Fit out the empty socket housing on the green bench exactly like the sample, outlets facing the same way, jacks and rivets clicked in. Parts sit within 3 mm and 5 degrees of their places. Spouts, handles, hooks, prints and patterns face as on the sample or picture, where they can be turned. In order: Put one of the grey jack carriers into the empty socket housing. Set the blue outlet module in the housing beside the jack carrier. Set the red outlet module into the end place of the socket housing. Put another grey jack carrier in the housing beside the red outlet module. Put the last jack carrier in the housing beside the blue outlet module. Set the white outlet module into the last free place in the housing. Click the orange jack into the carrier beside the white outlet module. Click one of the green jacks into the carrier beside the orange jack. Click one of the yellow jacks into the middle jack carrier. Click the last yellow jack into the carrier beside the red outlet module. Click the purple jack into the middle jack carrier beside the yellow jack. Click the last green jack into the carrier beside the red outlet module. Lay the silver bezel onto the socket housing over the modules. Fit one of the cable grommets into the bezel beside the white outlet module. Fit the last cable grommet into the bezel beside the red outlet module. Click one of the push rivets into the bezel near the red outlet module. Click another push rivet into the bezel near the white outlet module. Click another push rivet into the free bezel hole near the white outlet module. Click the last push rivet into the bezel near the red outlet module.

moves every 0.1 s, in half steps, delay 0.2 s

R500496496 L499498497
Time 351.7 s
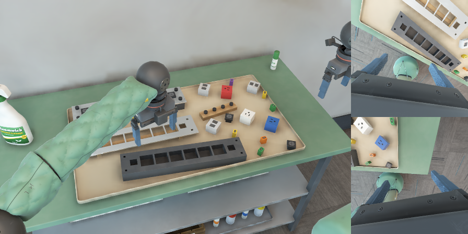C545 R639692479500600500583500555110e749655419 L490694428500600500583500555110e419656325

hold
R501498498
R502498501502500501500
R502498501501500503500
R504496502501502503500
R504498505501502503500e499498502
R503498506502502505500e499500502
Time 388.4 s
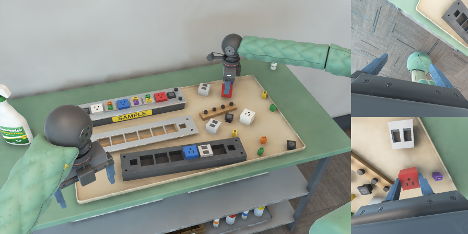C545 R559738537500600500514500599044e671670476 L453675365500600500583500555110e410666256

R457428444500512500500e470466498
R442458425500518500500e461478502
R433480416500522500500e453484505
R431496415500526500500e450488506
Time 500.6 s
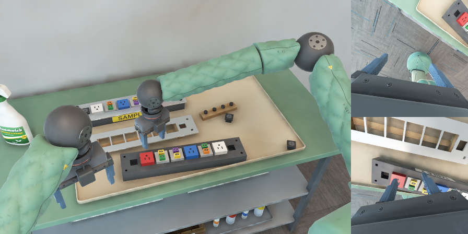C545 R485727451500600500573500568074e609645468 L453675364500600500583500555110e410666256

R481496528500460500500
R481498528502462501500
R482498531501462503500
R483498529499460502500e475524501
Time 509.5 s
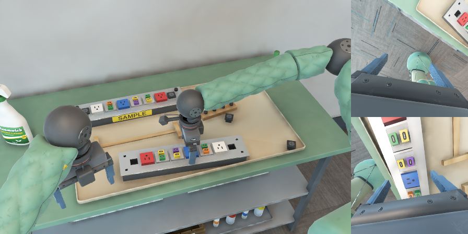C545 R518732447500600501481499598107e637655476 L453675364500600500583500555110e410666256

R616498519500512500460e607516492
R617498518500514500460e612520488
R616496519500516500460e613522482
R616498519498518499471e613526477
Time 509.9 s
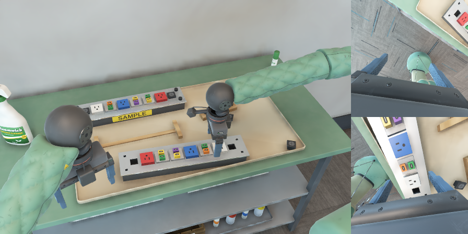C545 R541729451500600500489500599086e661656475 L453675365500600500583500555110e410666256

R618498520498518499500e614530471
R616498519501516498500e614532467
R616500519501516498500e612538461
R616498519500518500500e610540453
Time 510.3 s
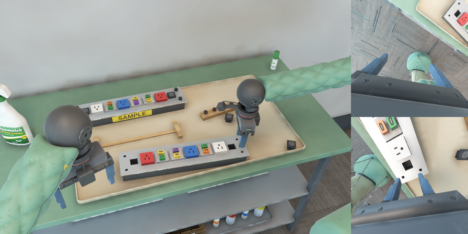C545 R565729455499600500501500600046e687660469 L453675364500600500583500555110e410666256

R614496518500518500500
R614498518501514498500
R614500518499512497500
R606506517499510497500
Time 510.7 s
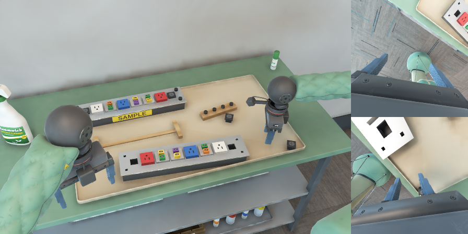C545 R590729459499600500514500599046e713669458 L453675364500600500583500555110e410666256

R589518515500508500500
R564528511500506500500
R534530504
R513526500
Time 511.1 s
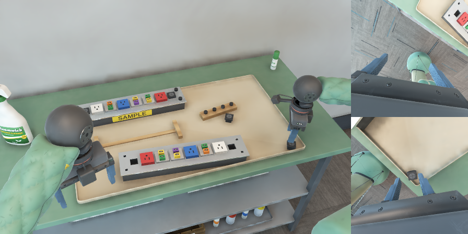C545 R610732463499600500520500598046e733682445 L454675365500600500583500555110e410666256

R501516498
R499506497
hold
hold
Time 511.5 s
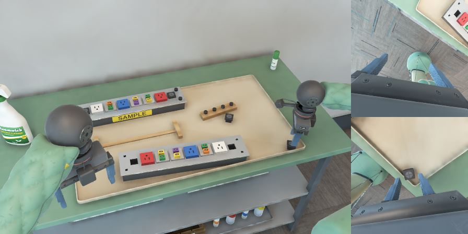C545 R613737463500600500521500598046e737686442 L453675365500600500583500555110e410666256

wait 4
R496498498
hold
hold
hold
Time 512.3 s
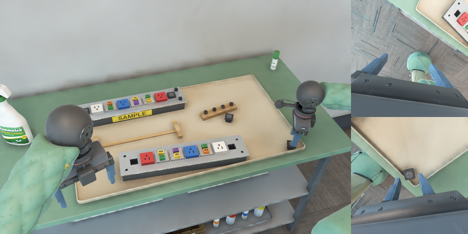C545 R613737463500600500521500598046e737686442 L453675365500600500583500555110e410666256

R499510497
R496522498e491494509
R496528498
R499524497
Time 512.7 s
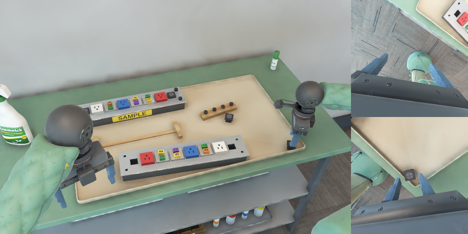C545 R612738463500600500521500598046e737686442 L453675365500600500583500555110e410666256

R502516496
R501506498
hold
hold
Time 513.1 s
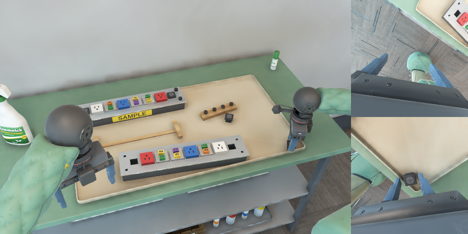C545 R612744463500600500521500598046e736686443 L453675365500600500583500555110e410666256

R500498500500500500472
hold
hold
R499496497
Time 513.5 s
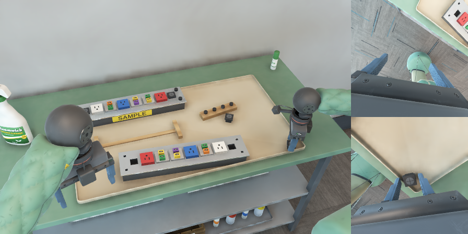C545 R612744463500600500521500598046e736686443 L453675365500600500583500555110e410666256

hold
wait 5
R501494498
R501482498
R499464497
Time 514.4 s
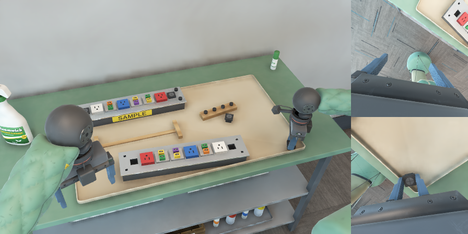C545 R612744463500600500521500598031e736686443 L453675365500600500583500555110e410666256

R495440497500498500500
R487422495501494498500
R462420491501490498500e460454533
R435428487500486500500e435438547
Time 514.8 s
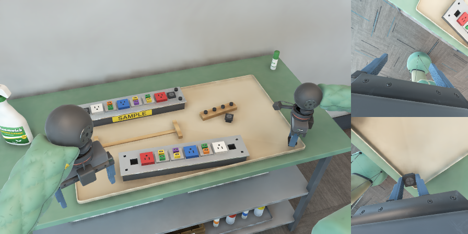C545 R611737463500600500521501598031e736685443 L453675365500600500583500555110e410666256

R413456485500482500500e416434558
R400480484500480500500e402440564
R396496483500478500500e395448563
R397498481501478503500e395452556
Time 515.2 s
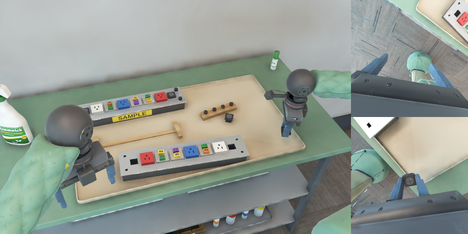C545 R599724461500600500511500599031e724674451 L453675365500600500583500555110e410667256

R397498481501478503500
R401498483499478502500
R403504484500480500500
R412508484500484500500e398476535
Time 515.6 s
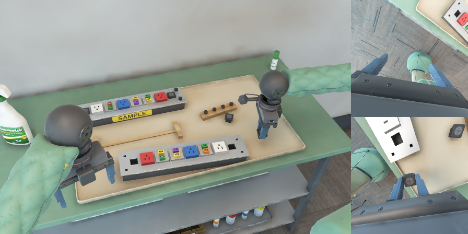C545 R577724458500600500495500600031e703663463 L453675365500600500583500555110e410666256

R430518487501488503500
R454528492501492503500
R478530495
R494522499500498500500
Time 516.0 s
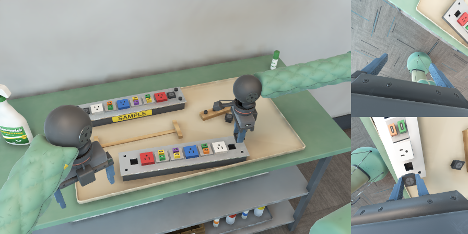C545 R558726455501600500483500598031e683658470 L453675365500600500583500555110e410666256

R503512499
hold
R503500499
hold
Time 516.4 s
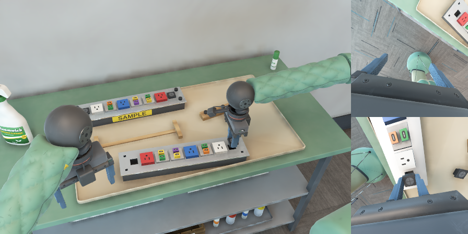C545 R555731454500600500480500598031e679660472 L453675364500600500583500555110e410666256

hold
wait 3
R504498500
R507498499
hold
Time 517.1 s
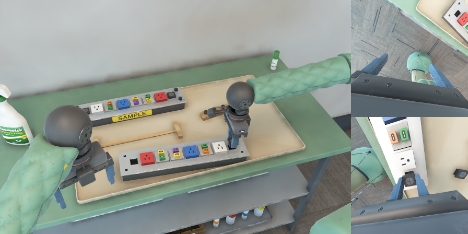C545 R555732454500600500481500598031e679660472 L453675364500600500583500555110e410666256

hold
hold
R500498500
R498498499
R496500498
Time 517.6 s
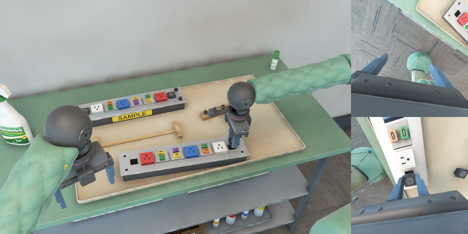C545 R556732454500600500481500598031e679660472 L453675364500600500583500555110e410666256

R498504499
R502508501
R503510499
R503510499
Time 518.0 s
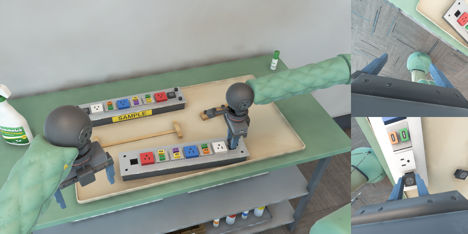C545 R555733454501600500481500598031e678660472 L453675364500600500583500555110e410666256

R503508499
R503512499
R503514499e489504503
R503516499
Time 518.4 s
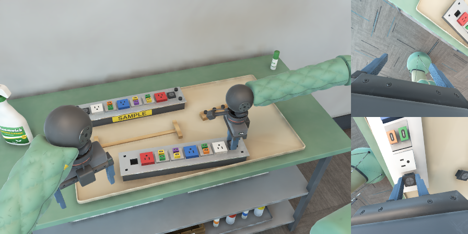C545 R555735454500600500481500598031e678661472 L453675364500600500583500555110e410666256

R503516499
R503516499
R503514499
R504516500
